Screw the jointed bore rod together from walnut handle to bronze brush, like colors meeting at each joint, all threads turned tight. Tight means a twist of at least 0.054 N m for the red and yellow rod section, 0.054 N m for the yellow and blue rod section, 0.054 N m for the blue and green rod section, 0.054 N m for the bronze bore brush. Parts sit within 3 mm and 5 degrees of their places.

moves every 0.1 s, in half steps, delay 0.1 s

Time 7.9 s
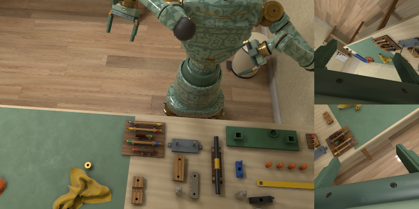C562 R460724450471573438410502544110e529697437 L592752436425566500528531409110e691759442

hold
B501497500
B503488500
B506476499
L493500500 B508465498
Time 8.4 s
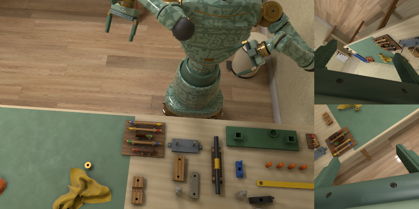C562 R458723450471573438410502544110e527697436 L589752436425566500527531409110e689759442

B510456498
R497500502 B513448498
B514442498
B515439498
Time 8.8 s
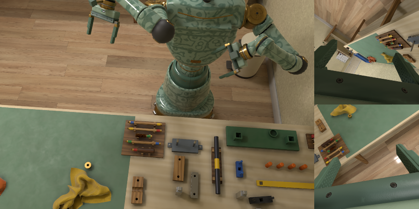C562 R436724447471573439411502545110e507697433 L567752432425566500527531409110e669759438

B515438497
B514440497
B513443498
B512450498
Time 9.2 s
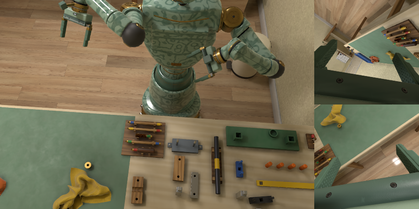C562 R407724443470573439411502546110e479697429 L538752427425566501526531409110e641759432

B510458498
B508467499
B505478499
B503490499
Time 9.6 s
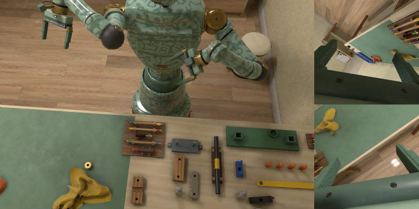C562 R389724441470574439411502546110e459697426 L520752424425566501526531409110e621759428

hold
hold
hold
hold
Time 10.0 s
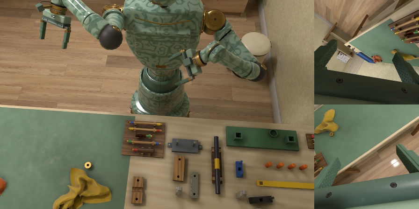C562 R389724440470573439411502546110e457697425 L520752424425566501526531408110e619759428

hold
hold
hold
R500506500e508498504 L500506500e502502499
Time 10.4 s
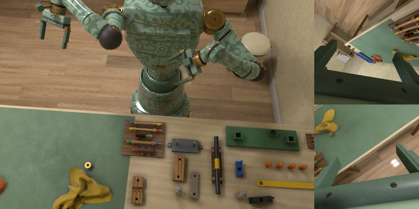C562 R389724441470573439411502546110e457697425 L519752424425566501526531408110e619759428

R499520498e514498507 L499520498e507512496
R501534497e517506508 L499534498e506526491
R501546497503500501500e516512506 L499546498e509536492
R499552498e512518504 L500552500502500499500e510540493
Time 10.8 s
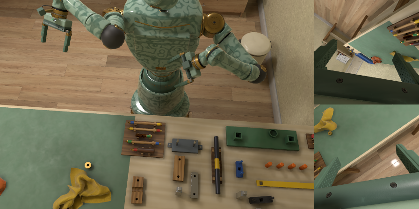C562 R389730440470574439411502546110e459698426 L519758423425566501526531409110e620762427

R500544500e507518503 L500546500e506540491
R501538502e504518502 L501542497503500501500e502540489
R501536502e503520501 L500544493503500501500e501544487
R500538500e501520502 L499550488504500499500e498550487
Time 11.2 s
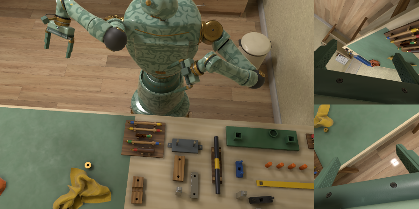C562 R389740440470574440411502546110e461702427 L519769422425566503526533409110e621771425

R498536501e502518503 L498550487507500500500e498550487
R499538503e502518506 L498552487507500500500e499552488
R501536504e503516508 L499550488504500499500e498550487
R501526504e506512513 L499538491504500499500e497544481
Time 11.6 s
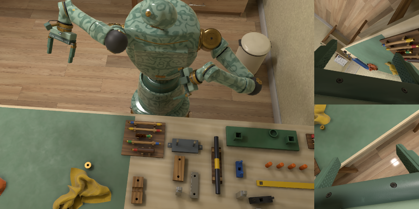C562 R388749440470574440411502546110e461706428 L519781419425566506526537411110e621782422

R502512506497500499500e508504516 L499520496e496526483
Re505498511 L500504500e497508492
hold
hold
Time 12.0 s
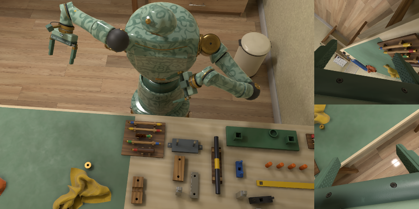C562 R389751441470573439411502546110e463707431 L519784418425566507526538411110e620788419

hold
hold
E512499
E539496
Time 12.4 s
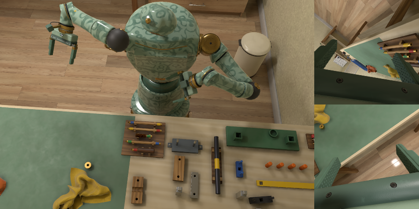C562 R389751441470573439411502546110e463707430 L519785418425566507526538411110e620788419

E571493
E593491
E596491
E577492
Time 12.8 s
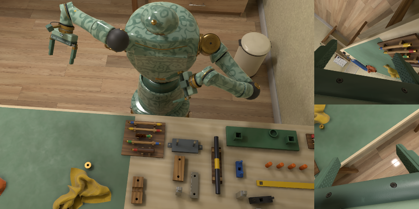C562 R389751441470573439411502546110e463707430 L519785418425566507526538411110e620788419

hold
hold
hold
hold
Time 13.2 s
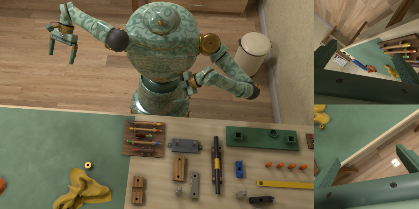C562 R389751441470573439411502546110e463707430 L519785418425566507526538411110e620788419

hold
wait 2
R502490504512510501460e512530473 L498496500498502502460
R508478505524522500460e520562446 L496492500496504504460
R514472503532532502460e517592427 L498494498496504504460
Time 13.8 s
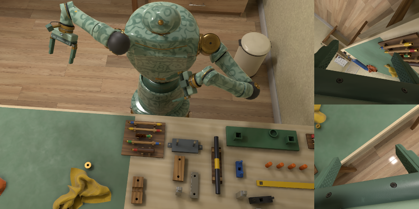C562 R389750441467577445414499551092e464709428 L518784419425566507525538411089e620788419

R516468505538536503460e505604427 L498494500498504504472
R518466505541538507460e493608436 L496492500498504506500
R518466505539540511483e482604447 L496492498496504506500
R521466506539540513500e471600456 L496490498496504506500
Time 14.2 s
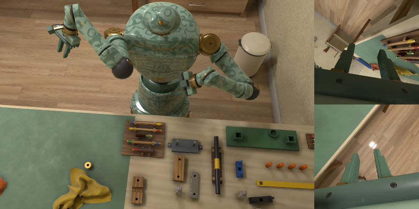C562 R393742442452586480432478570022e465731413 L518783418423563508521537409046e620789419

R522468504539540515500e476588470 L496490500496504506500
R524468502537540517500 L496490500496504506500
R528468502538540519500 L498490498497504508500
R528468502536540521500 L496488498497504508500
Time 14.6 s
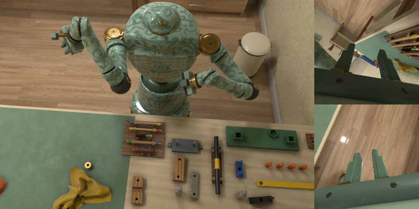C562 R399735442442579521459450576022e462751406 L517781418420559509516535408046e620790420

R528468500536538523500 L496486498495504508500
R530470500536538523500 L496486498495506508500
R534470497534540524500e472558498 L496488498495506510500
R534472493532540526500 L496488496495506510500
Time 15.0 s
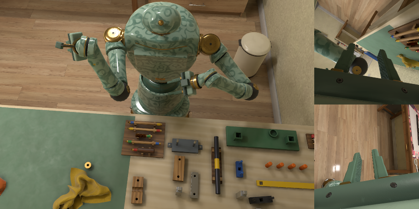C562 R406728442441557558493425566022e459765404 L516778417416554510510533406046e619791420

R536474493532540526500 L496486496495504510500
R537476491532542526500 L498486496495504508500
R539476489530542526500 L498486498495504508500
R539480487528542526500 L498486498495504510500
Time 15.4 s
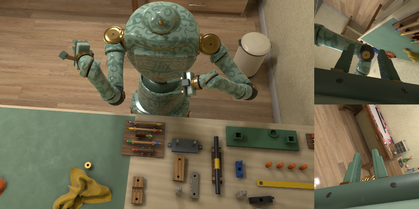C562 R413724440453532582523415547022e452776405 L516776416413549511505530405046e619793421

R541482483526544528500e456534505 L500486496497504510500
R543486481524544528500e452530508 L500488496497504510500
R542490477522544528500e455526509 L498488496495504510500
R544494477520544529500e457522511 L500486496493502511500
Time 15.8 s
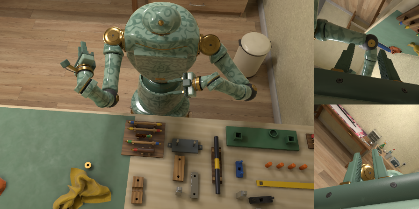C562 R423720434482503598555417513022e443784406 L515772415410542512499527404046e619795422

R544498473520546531500 L502486496495502510500
R546504468519546533500 L502486494495502510500
R545510464515546533500 L502488494495502508500
R545518461513544533500 L502488494495502508500
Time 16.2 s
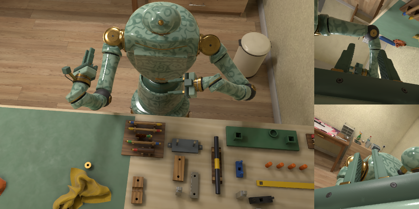C562 R434720427517488598572434479022e434789409 L515770413407535512496522403046e619797423

R545524457513544533500 L504486494495502510500
R547532452511546533500 L504488494495502510500
R546538448509546535500 L504490494495502510500
R546546442507546536500 L504488494495500510500
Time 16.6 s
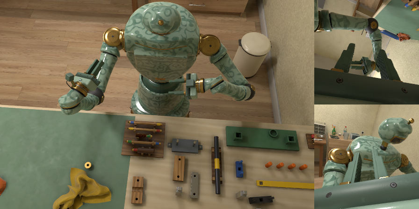C562 R444727417552489585574457449022e424791412 L516767412405529512493518402046e619799424

R544554439507546536500 L504488494495500510500
R543560435505544538500 L506488494495500510500
R543568431503544540500 L507490491495500510500
R541574429501544540500 L507490491495500510500
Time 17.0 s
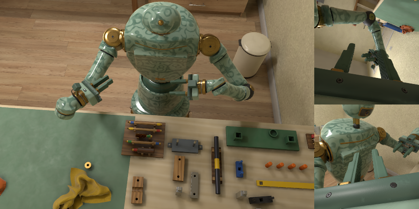C562 R452737404575500566564478427022e412790417 L517765410403522511492514401046e618802426

R538582423501542540500 L507488491495500510500
R536586421499542540500 L507490491495500510500
R536588419497540540500 L507490491495498510500
R534592419495538540500 L508492493495498510500
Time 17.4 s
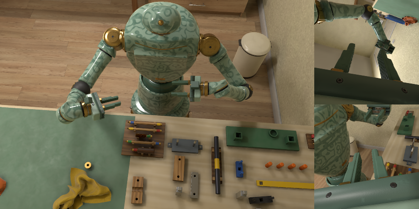C562 R461758385589528536538497408022e406789421 L519763408401514510491509401046e618805428

R532592419495538538500e512510495 L508492493495498508500
R528592422495538535500e520518495 L508492493495500508500
R528592422494536531500 L506492494497500508500
R525586432494530525500 L506494496496498506500
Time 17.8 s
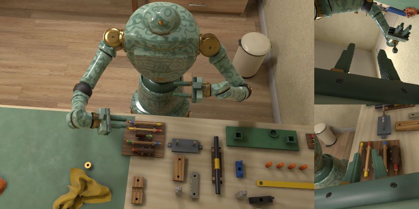C562 R468780367584553511511503401022e408791420 L521761406401507509491504400046e617807430

R522584444494526521500 L506496496496498506500
R515576463495518514500 L506494494496498506500
R509566481496508506500 L506494494
R503552492e511532511 L506496496496500504500
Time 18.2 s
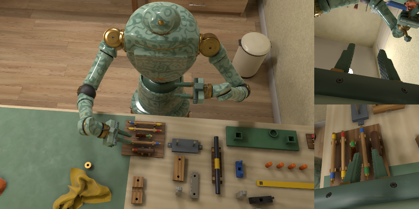C562 R471798357577564497495501400022e412796420 L522760404400503507493502400046e617809431

R502540498498502500500 L506496496496498506500
R502520502 L504496498
R502504502
hold
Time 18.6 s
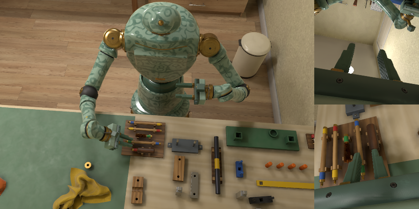C562 R471806356576564495494500400022e413801422 L523759403400500506494500400046e616811432

hold
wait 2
R500496502
R500496502 L500498504
R500496502
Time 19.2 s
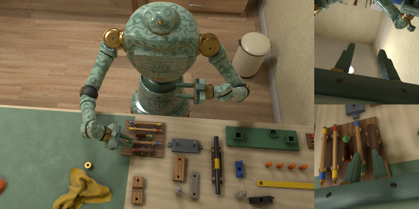C562 R472806356576564495494500400022e413801422 L523759403400500506494500400046e616811432

hold
hold
hold
R498502494
